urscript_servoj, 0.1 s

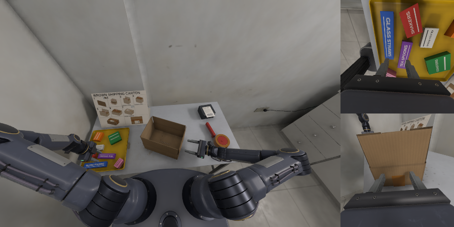R joints 73 78 27 109 35 37 13, 354 -141 90, 36 91 -21, 93 -36 0, 69. L joints 56 40 5 103 -21 32 55, 304 470 91, -3 -17 -99, 100 0 -3, 46. Torso joints 591. Base. Camera 47 -3 867, 61 -2 -79, -4 -100 0
servoj([1.2667, 1.3696, 0.4781, 1.9102, 0.6042, 0.6399, 0.2294]) # right
rq_move(95) # right
servoj([0.9778, 0.7031, 0.0869, 1.7899, -0.3642, 0.5533, 0.9661]) # left
rq_move(149) # left
set_torso([0.591])
set_base([0.000, 0.000, 0.0000])

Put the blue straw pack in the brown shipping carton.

servoj([1.2667, 1.3695, 0.4784, 1.9106, 0.6045, 0.6391, 0.2293]) # right
servoj([1.0030, 0.6766, -0.0241, 1.8187, -0.4301, 0.3911, 0.9767]) # left
set_base([0.000, 0.000, -0.0001])
